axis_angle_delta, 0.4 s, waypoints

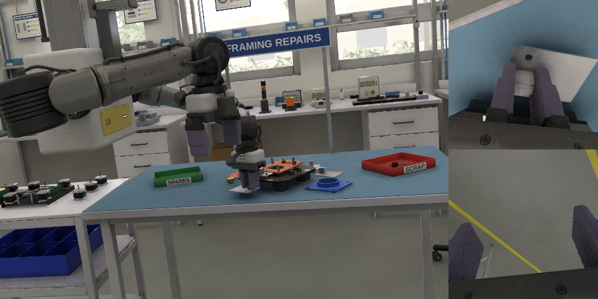R 470 -400 257, 0 0 -100, 47 88 0, 94. L 450 87 44, 0 0 -100, -86 52 0, 19. Base. Camera 679 -1313 412, -20 96 -18, 98 19 -12

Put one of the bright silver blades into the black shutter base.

right position: 0.0 0.0 0.0
left position: 0.6 0.5 2.9; rotation: 0.44 0.87 -0.23 0.1; gripper: 0.0
base: 0.0 0.0 0.0
